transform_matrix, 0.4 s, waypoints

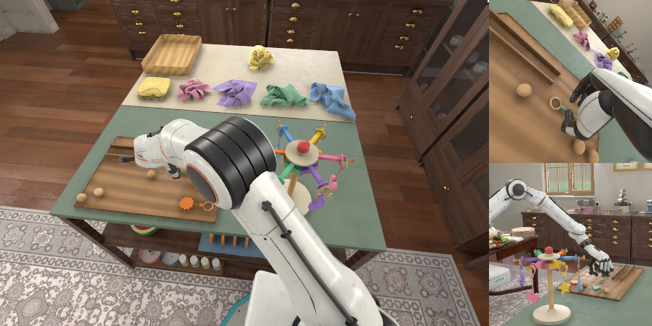R 501 558 827, 1 -8 -100, 98 20 -1, 10, tips 24 45 155, 25 89 157, 9 62 105, -14 57 94, -31 55 84. Base. Camera 14 178 1587, 60 15 -79, 25 -97 0
matrix: -0.199 0.980 0.010 0.501 0.976 0.200 -0.081 0.558 -0.082 -0.007 -0.997 0.827; gripper: 0.010; thumb: 0.024 0.045 0.155; index: 0.025 0.089 0.157; middle: 0.009 0.062 0.105; ring: -0.014 0.057 0.094; little: -0.031 0.055 0.084
base: 0.000 0.000 0.000

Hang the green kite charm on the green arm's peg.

matrix: -0.207 0.978 0.018 0.511 0.975 0.208 -0.080 0.561 -0.082 0.001 -0.997 0.786; gripper: 0.009; thumb: 0.024 0.044 0.155; middle: 0.009 0.062 0.106; ring: -0.014 0.058 0.093; little: -0.030 0.055 0.084
